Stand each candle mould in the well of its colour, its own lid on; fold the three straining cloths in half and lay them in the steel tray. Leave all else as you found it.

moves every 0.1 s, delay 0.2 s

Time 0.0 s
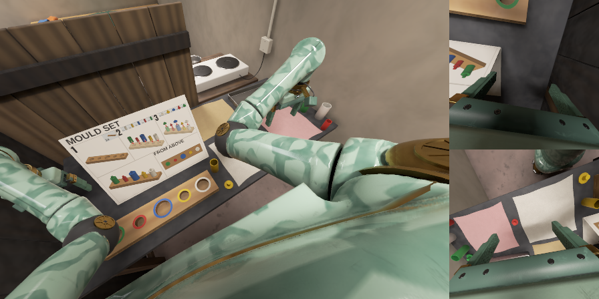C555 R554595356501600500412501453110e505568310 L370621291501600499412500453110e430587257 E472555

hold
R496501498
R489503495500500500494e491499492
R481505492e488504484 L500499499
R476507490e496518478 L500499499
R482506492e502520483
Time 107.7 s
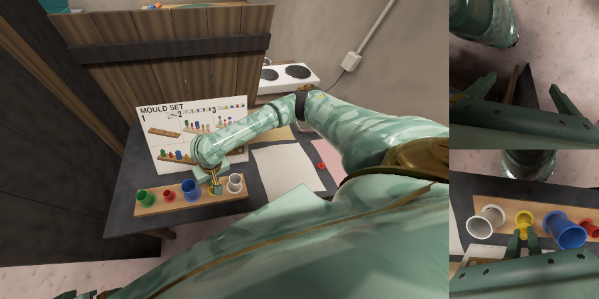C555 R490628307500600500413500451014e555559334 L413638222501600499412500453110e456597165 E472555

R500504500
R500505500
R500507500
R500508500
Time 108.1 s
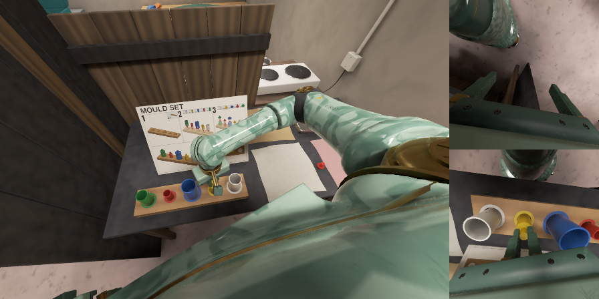C555 R490630307500600500413500451014e555561334 L413638222501600499412500453110e456597165 E472555

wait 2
R500510500
R500511500
R500513500
R501514500
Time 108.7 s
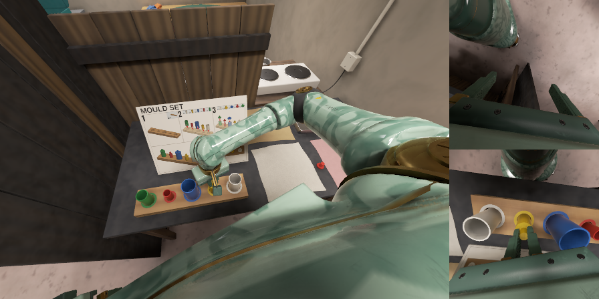C555 R489630307500600500413500451014e554561334 L413638222501600500412500453110e455597165 E472555

hold
hold
R501509500
R501505500
R501502500
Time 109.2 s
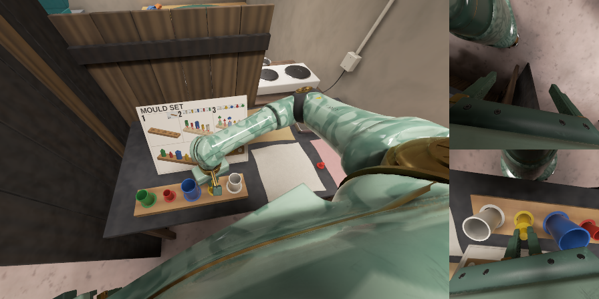C555 R489630307500600500413500451014e554561334 L413638222501600500412500453110e455597165 E472555

R500500500500501500512
hold
R500499500500500500513
R501498499
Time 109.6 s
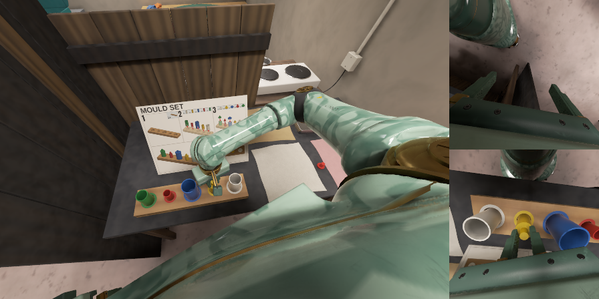C555 R489629307500600500413500451026e555560334 L413638221501600499412500453110e456597165 E472555

R501495500500500500504
R500485500
R500475500
R500473500
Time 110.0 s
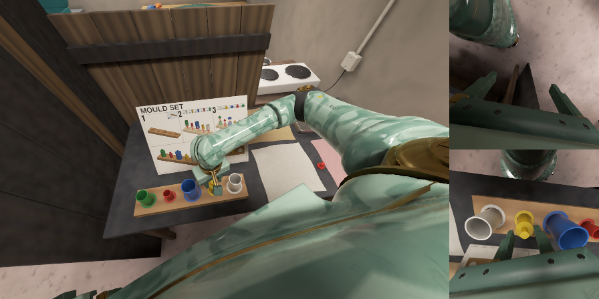C555 R490628307500600500413500451040e555560334 L413638221501600499412500453110e456597165 E472555

R500477500
R500486500
R500495500500500500503
hold
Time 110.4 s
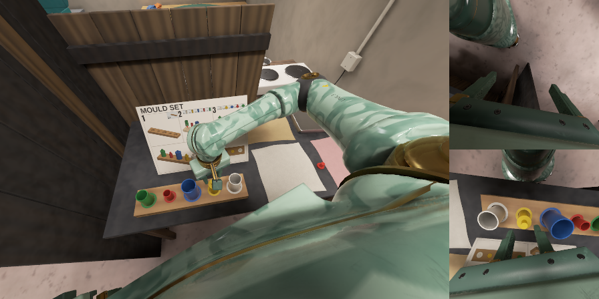C555 R489618307500600500413500451040e554553337 L413638222501600499412500453110e456597165 E472555

hold
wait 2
R508500503500501500500
R516500508500502500500e521502498
R526500514500503500500
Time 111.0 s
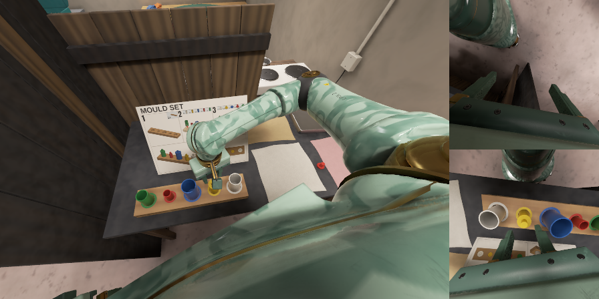C555 R489617307500600500413500451043e554552337 L413638222501600499412500453110e456597165 E472555

R533500518500504500500
R539500521500505500500
R542500523500505500500
R544501522500505500500
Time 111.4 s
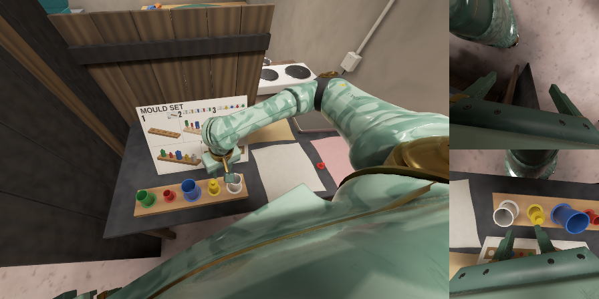C555 R500617312499600500411500455043e567552336 L413638222501600499412500453110e456597165 E472555

R545501522500505499500
R546502520500505499500
R547503518500506500500
R548504515500506500500
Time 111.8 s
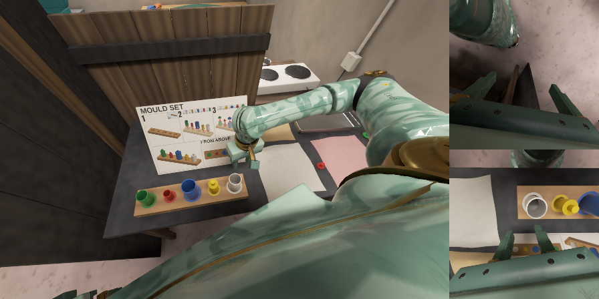C555 R518618322500600500408499462043e589548329 L413638222501600499412501453110e456597165 E472555

R548505513500506499500
R548506511500506499500
R549507509500506500500
R550507507501505500500
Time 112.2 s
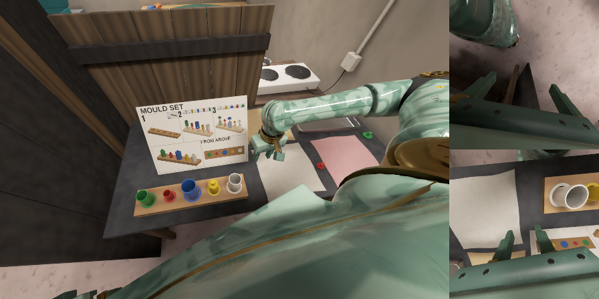C555 R539619329500600499405500470043e606542318 L413638222501600499412500453110e456597165 E472555

R549508506501505500500
R549508506500506499500
R549508505500506499500
R549508505500506500500
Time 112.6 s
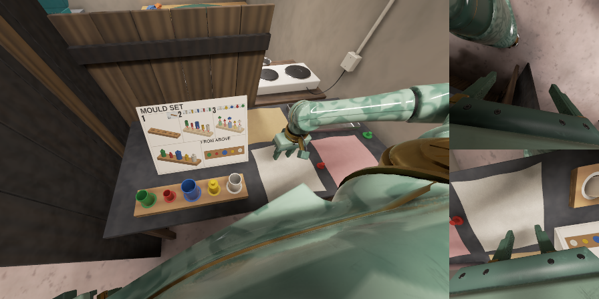C555 R560623332500600500403500477043e618535305 L413638222501600499412500453110e456597165 E472555

R550509505500506500500
R550510504500506500500
R549511504500506500500e507494484
R548513504501506499500
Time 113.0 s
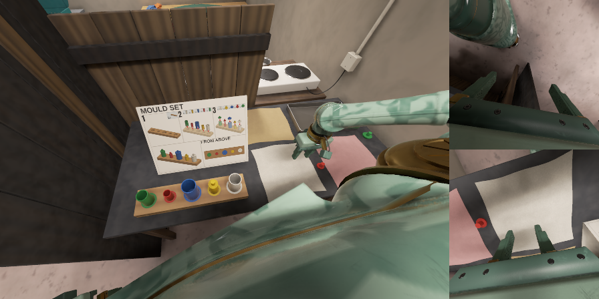C555 R581626334500600499401500486043e624529295 L413638222501600499412500453110e456597165 E472555

R546515503501506499500
R540516501500505499500
R531515501500505500500
R522511501500504500500
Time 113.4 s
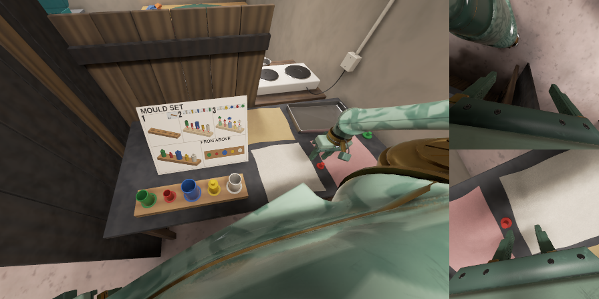C555 R602632335500600500400500495043e626527290 L413638222501600499412500453110e456597165 E472555

R515507500
R507503499
R502501499
hold
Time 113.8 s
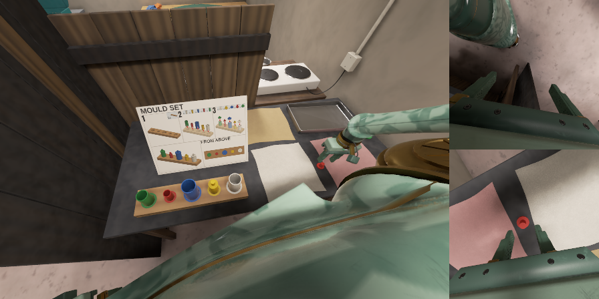C555 R612637335500600499400500500043e626528291 L413638222501600499412500453110e456597165 E472555

R500500500
R500501500500501500497
R499509499
R499518498501500500494
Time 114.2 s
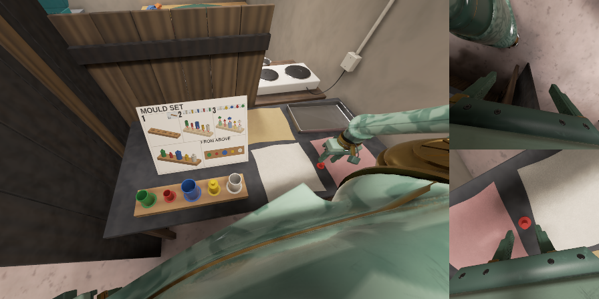C555 R613638335500600500400500500043e626528291 L413638222501600499412500453110e456597165 E472555

R499522499501500500500
R499521500
R500513500
hold
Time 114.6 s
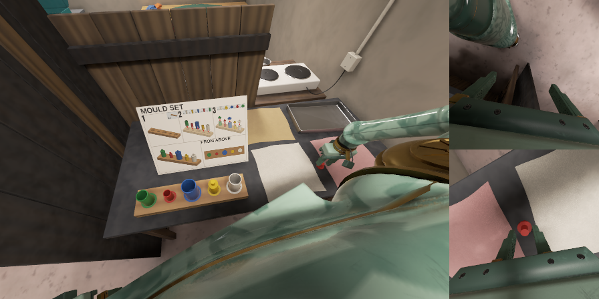C555 R613645335500600500400500501035e624531294 L413638222501600499412500453110e456597165 E472555

hold
hold
R500499500500500500466
hold
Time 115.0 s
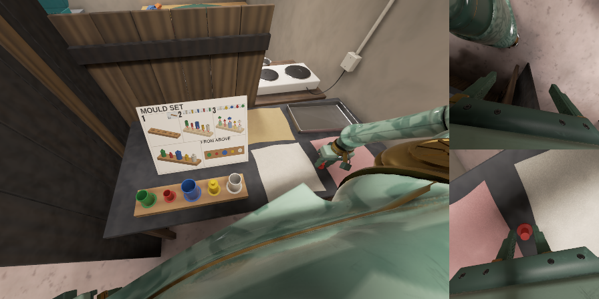C555 R613647335500600500400500501035e623532297 L413638222501600499412500453110e456597165 E472555

hold
hold
hold
hold
R500491500
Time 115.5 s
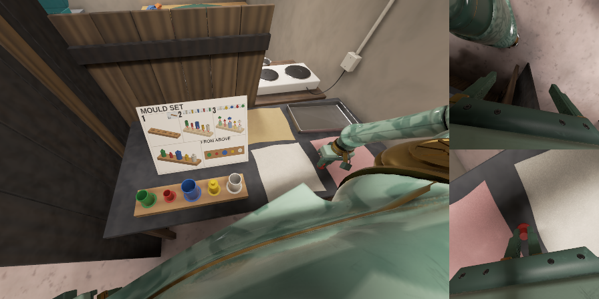C555 R613647335500600500400500501014e623532297 L413638222501600499412500453110e456597165 E472555

R499481500
R494471499
R486467499500498500500e508488480
R472469499500496500500
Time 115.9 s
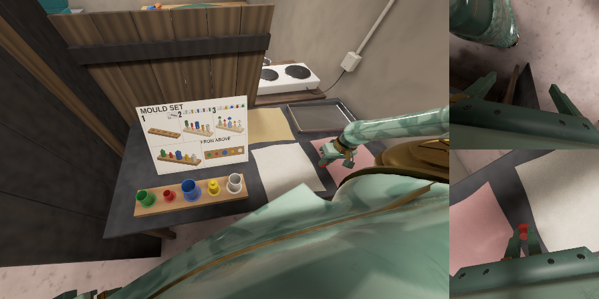C555 R612642335500600500400500501014e624530294 L413638222501600499412500453110e456597165 E472555

R459475498500495500500
R451482498499494500500
R448486497499494500500
R447488497499494500500
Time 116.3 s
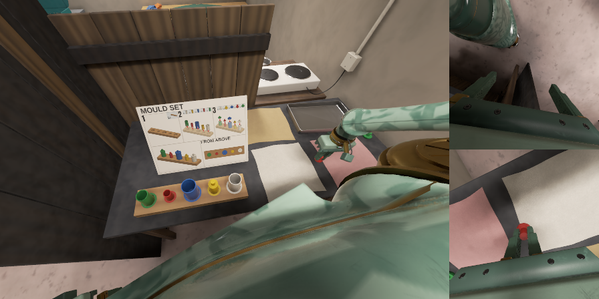C555 R599630334500600501400501496014e627526289 L413638222501600499412500453110e456597165 E472555

R448489497500493500500
R448489497500493501500
R448489497500494501500
R448489497499494500500
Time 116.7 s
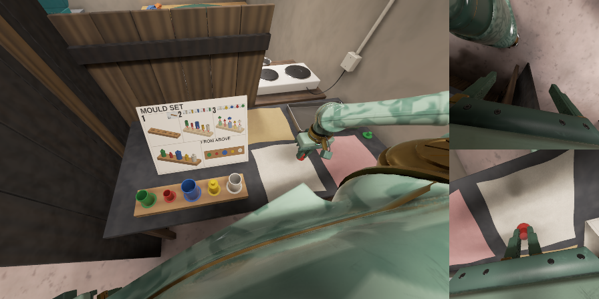C555 R577625333501600501401501486014e624529295 L413638222501600499412500453110e456597165 E472555

R448489497499494500500
R447489497500493500500
R448489497500493500500
R448490495500494500500e467514534
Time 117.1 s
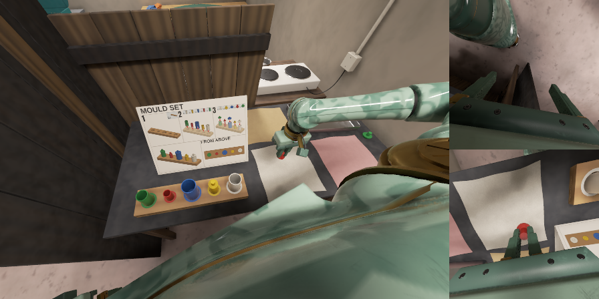C555 R554620332501600500403501477014e617536307 L413638222501600499412500453110e456597165 E472555

R448491494500494501500
R449493492500494500500
R449495490500495500500
R448496488500495501500
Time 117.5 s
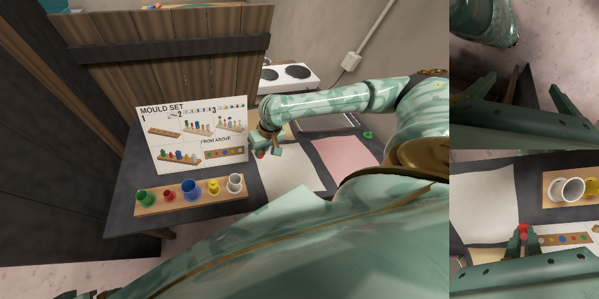C555 R532616330500600500405501468014e603543321 L413638222501600499412500453110e456597165 E472555

R449497485500495501500
R450497484500495500500
R450498484500495500500
R450499484500496501500
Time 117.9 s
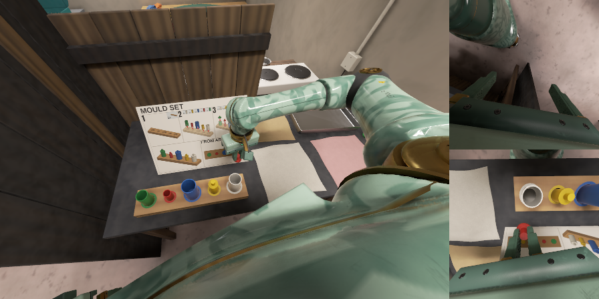C555 R510615325500600501408501461014e583548332 L413638221501600499412500453110e456597165 E472555

R450498483500496501500
R450498483500495501500
R450499483500495501500
R450499483500496501500
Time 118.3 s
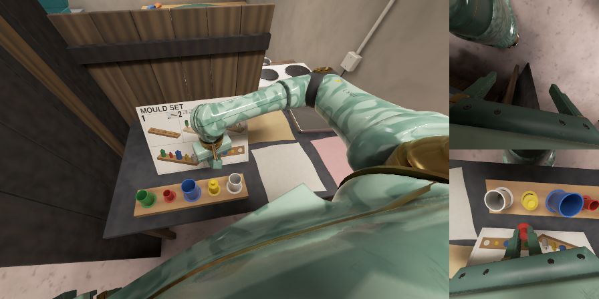C555 R488614318501600500411501455014e560550337 L413638221501600499412500453110e456597165 E472555

R450499483500496501500
R451501482500496501500
R452503480500496501500e452507482
R455509476e455511478
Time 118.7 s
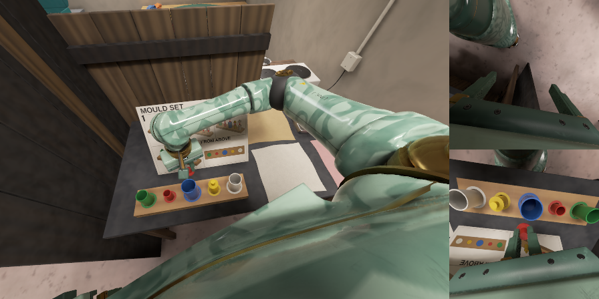C555 R467614311501600500414501449014e536551335 L413638222501600499412500453110e456597165 E472555

R461516474500499501500e460515476
R474524481
R487528489
R496524496
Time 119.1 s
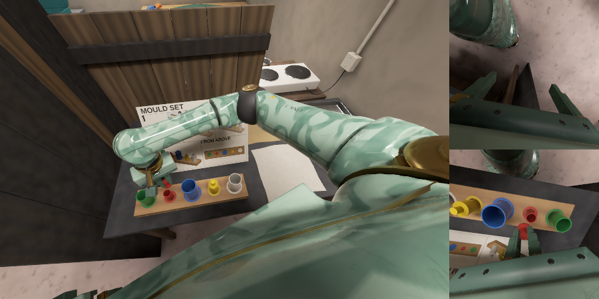C555 R449619301501600500415501447014e517555327 L413638222501600499412500453110e456597165 E472555

R500517500
R501509501
hold
hold
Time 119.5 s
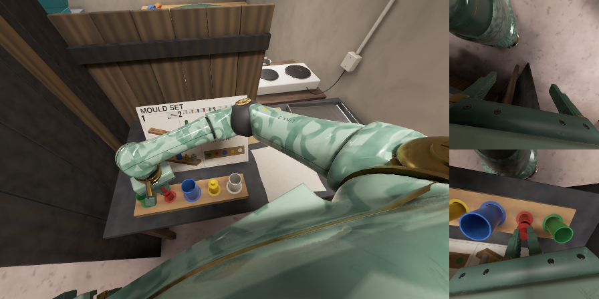C555 R447628299500600500415500447014e514561322 L413638222501600499412500453110e456597165 E472555

R500500500
hold
R499501499
R499502499
R499503499
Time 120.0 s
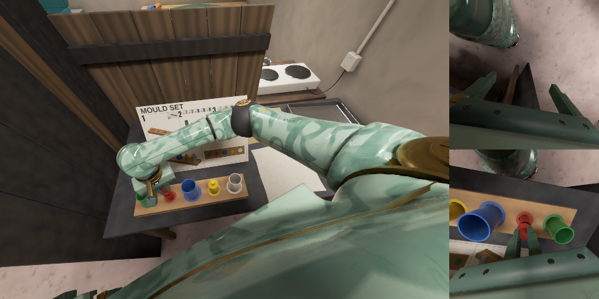C555 R446629300500600500415500447014e514562322 L413638222501600499412500453110e456597165 E472555

R499504500
R500504500
R500503500
R500503500
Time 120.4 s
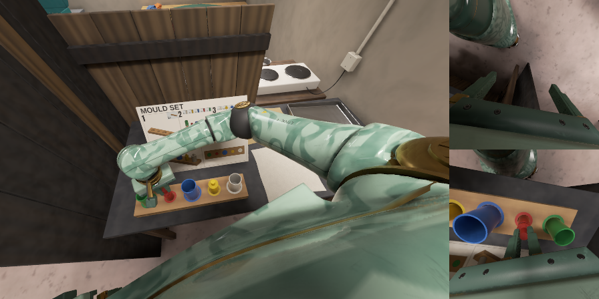C555 R446630299500600500415500447014e513562321 L413638222501600499412500453110e456597165 E472555

R500504500
R500505500
R500505500
R501506500
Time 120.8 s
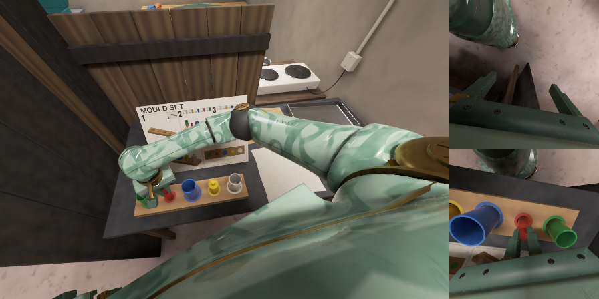C555 R446632299500600500415500447014e513563321 L413638222501600499412500453110e456597165 E472555

R501507500
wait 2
R501505500
R501503500
R501502500
R500501500500500500512
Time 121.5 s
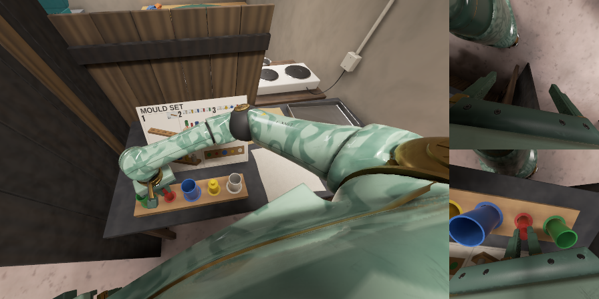C555 R446632300500600500415500447014e513564321 L413638222501600499412500453110e456597165 E472555

R500500500
R500499499500500500510
R501497499
R501495500500500500505
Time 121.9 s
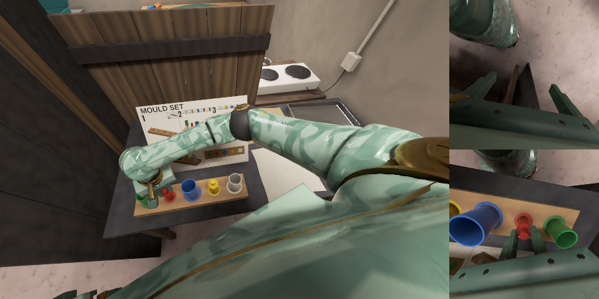C555 R446632299500600500415500447026e513564320 L413638222501600499412500453110e456597165 E472555

R500485500
R500475500
R501467500
R501467500
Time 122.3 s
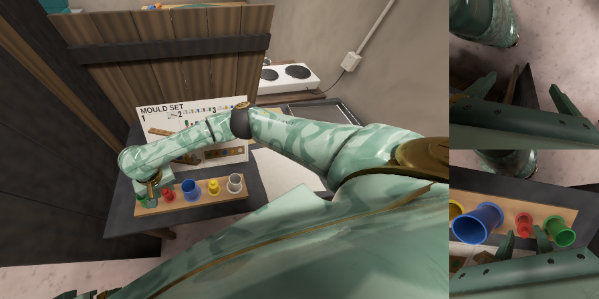C555 R446629299500600500415500447041e513562321 L413638222501600499412500453110e456597165 E472555

R500478500
R500492500
hold
hold
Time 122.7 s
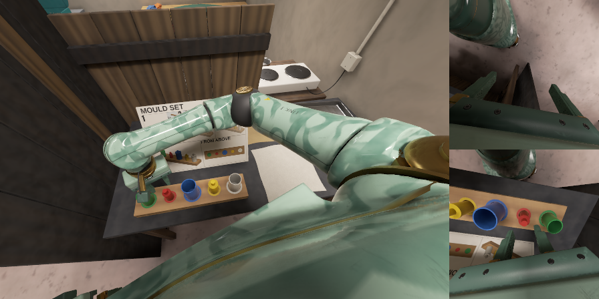C555 R446617300500600501415500447041e513554325 L413638222501600499412500453110e456597165 E472555

hold
B500495497
B499486493
B499476488
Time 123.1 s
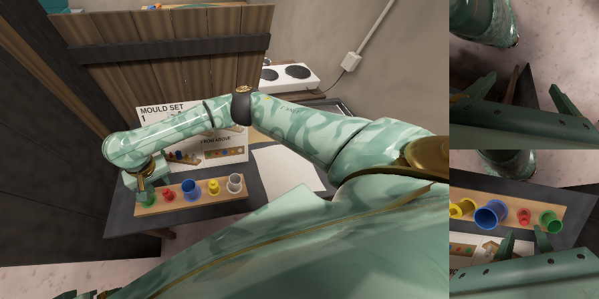C555 R446617299500600500415500447041e513554325 L414638222501600499412501453110e456597165 E472555

B498467482
B497459478
B497453475
B496448472
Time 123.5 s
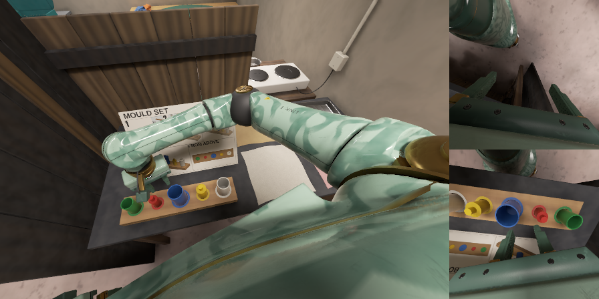C555 R446617299500600500415500447041e510554324 L414638222501600499412501453110e455597164 E472555

B496445471
B496444471
B496445471
B496448472
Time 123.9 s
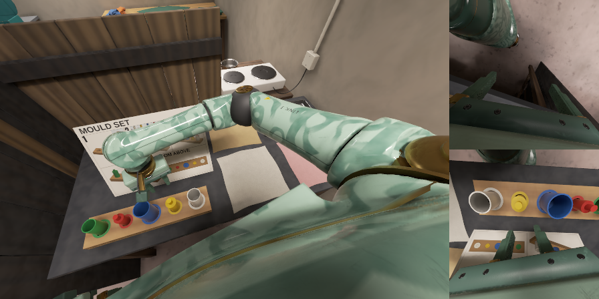C555 R446617299500600500415500447041e509554323 L413638222501600499412500453110e454597163 E472555

B497454475
B498460479
B498468483
B499478488
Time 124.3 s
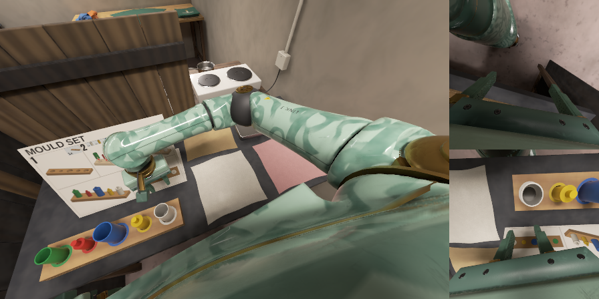C555 R446617299500600500415500447041e510554323 L413638221501600499412500453110e454597163 E472555

B500488494
hold
hold
hold
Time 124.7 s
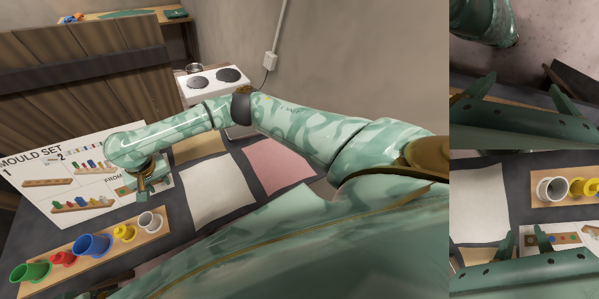C555 R446617299500600500415500447041e512554324 L413638221501600499412500453110e455597165 E472555

hold
hold
hold
hold
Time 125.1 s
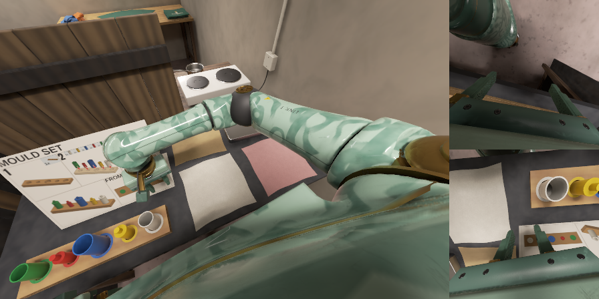C555 R446617299500600500415500447041e513554324 L413638222501600499412500453110e456597165 E472555

R508500505501502500500
R516500511502505500500
R526500518503508501500
R533500523504510501500
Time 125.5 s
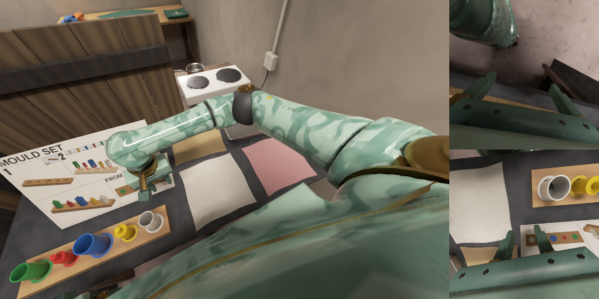C555 R448617301500600501414501448041e514554325 L414638222501600499412501453110e456597165 E472555

R539501527504512501500
R543501529505514501500
R545501531505515501500
R545501531505514500500e546497510
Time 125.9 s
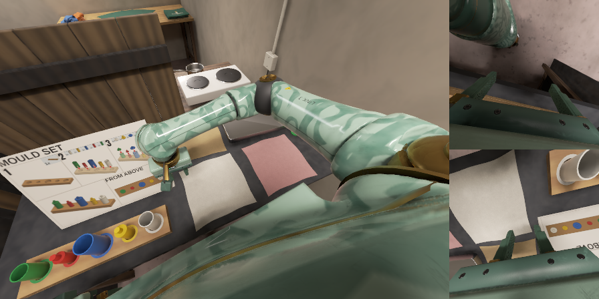C555 R463617311498600507407501463041e527552332 L413638222501600499412501453110e456597165 E472555

R545501531505514500500
R545501530505514500500
R545502530505514500500
R545502530505515500500
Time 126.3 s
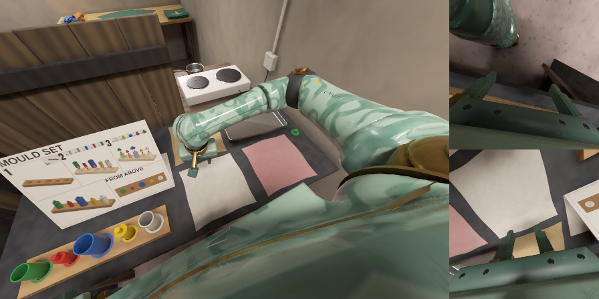C555 R482618324499599515401502483041e547550337 L413639222501600499412501453110e456597165 E472555

R546502529504515500500
R546503528504515500500
R546503528504515499500
R547504528504515499503
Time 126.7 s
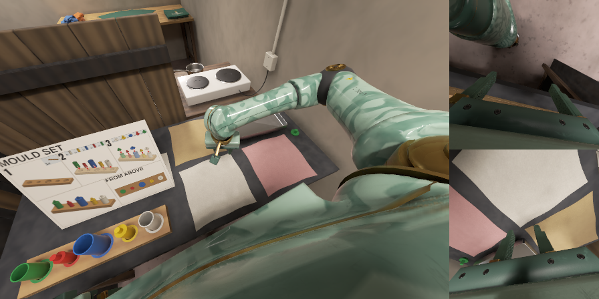C555 R502619337502598521400501505041e567548337 L413639222501600499412501453110e456597165 E472555

R547504528503516499500
R547504527503516499500
R547504526503516499500
R548505525502516499500
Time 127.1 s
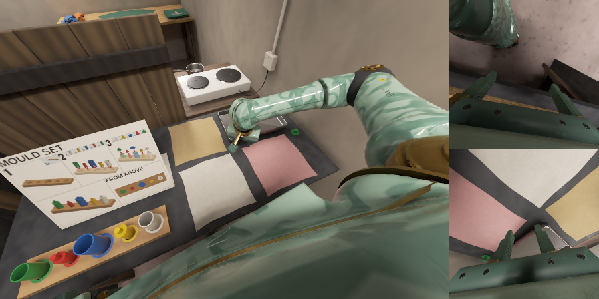C555 R522621349509597525404501528044e584546332 L413639222501600499412501453110e456597165 E472555

R548506525502517499500
R548506525502517499500
R548506525501516499500
R548506524501516499500
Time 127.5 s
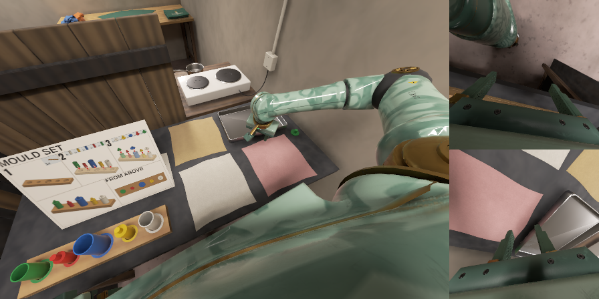C555 R542623359516596525414501551044e596544326 L413639222501600499412500453110e456597165 E472555

R547506524502516499500
R547507524502516499500
R548508524502516499500
R547509524502515499500
